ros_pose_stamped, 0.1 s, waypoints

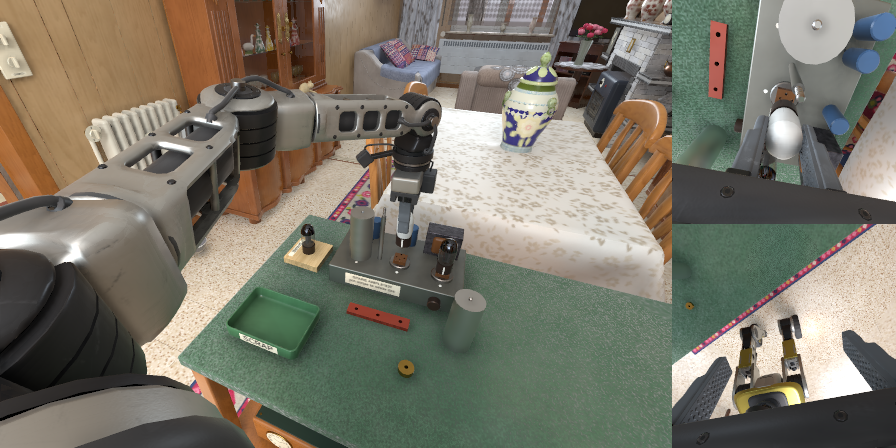R 369 -162 1258, 0 0 -100, 0 -100 0, 110. L 566 337 942, 2 -3 -100, 91 42 1, 31. Base. Head 45 35. Camera 101 62 1301, 58 58 -57, 71 -70 0
right_pose: {position: {x: 0.3692, y: -0.1620, z: 1.2575}, orientation: {x: -1.000, y: 0.000, z: -0.001, w: 0.000}}
right_gripper: {position: 0.1100}
left_pose: {position: {x: 0.5663, y: 0.3374, z: 0.9421}, orientation: {x: 0.541, y: 0.841, z: -0.007, w: 0.017}}
left_gripper: {position: 0.0309}
base: {forward: 0.0000, left: 0.0000, turn_left: 0.000}
head: {pan: 0.793, tilt: 0.611}

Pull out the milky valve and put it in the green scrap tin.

right_pose: {position: {x: 0.3693, y: -0.1622, z: 1.2571}, orientation: {x: -1.000, y: 0.000, z: 0.000, w: 0.000}}
left_pose: {position: {x: 0.5488, y: 0.3439, z: 0.9780}, orientation: {x: 0.540, y: 0.839, z: -0.033, w: 0.056}}
left_gripper: {position: 0.0197}
base: {forward: 0.0004, left: -0.0002, turn_left: 0.000}
head: {pan: 0.785, tilt: 0.608}
